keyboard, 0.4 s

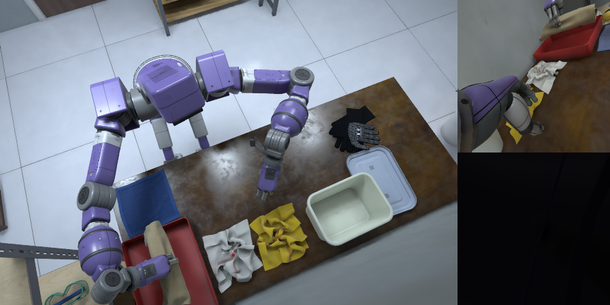R -218 1052 2, 8 100 3, 93 -8 36, 36, tips 14 18 124, 24 69 126, 6 70 126, -11 43 56. L 123 1097 269, -1 100 -8, 19 8 98, 45, tips 15 -17 124, 24 -77 126, 7 -76 126, -10 -40 66. Base. Camera 1200, 0 94 35, 100 0 0

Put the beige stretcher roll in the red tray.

R> x15 B 9 -15 0.0
